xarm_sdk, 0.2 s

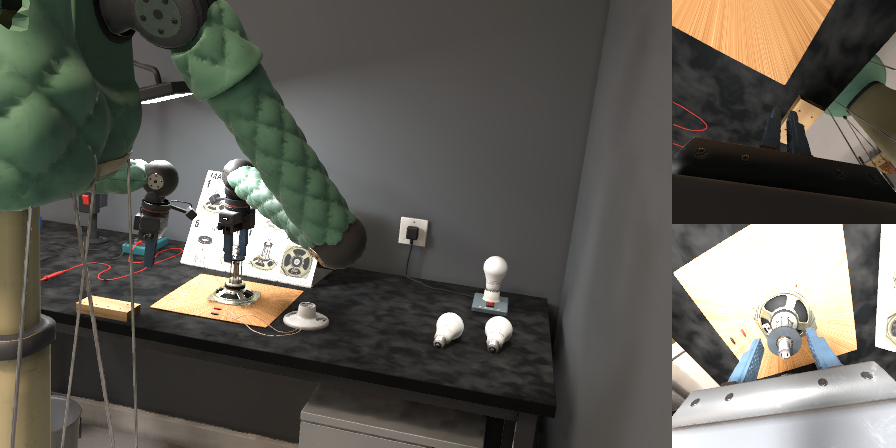R 682 -144 123, 0 0 -100, 98 -18 0, 60. L 523 18 122, -3 9 -100, -97 -26 0, 10. Base. Camera -1024 -777 659, 95 21 -23, 23 -97 8
right.set_servo_cartesian([681.9, -144.1, 122.6, -180.0, 0.0, 79.5])
right.set_gripper_position(460)
left.set_servo_cartesian([522.8, 17.7, 122.4, 180.0, 5.6, -75.1])
left.set_gripper_position(74)
base.move(0.0, 0.0, 0.0)

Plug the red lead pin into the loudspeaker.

right.set_servo_cartesian([682.0, -143.8, 138.6, -180.0, 0.0, 79.5])
left.set_gripper_position(75)
